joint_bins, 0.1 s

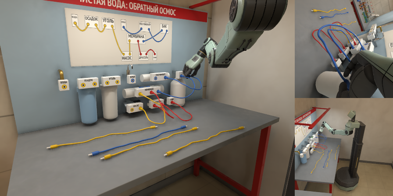R joints 59 64 47 39 -109 -130, 560 -557 233, 40 -29 -87, 28 94 -18, 7, tips 22 37 129, 24 75 130, 8 52 89, -13 48 83. Torso joints 605. Base. Camera -41 609 396, 64 -73 -24, -76 -65 -1

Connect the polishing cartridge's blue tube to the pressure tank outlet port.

128 128 128 128 128 128 4 128 130 128 128 126 128 128 128 128 128 128 127 128 128 128 128
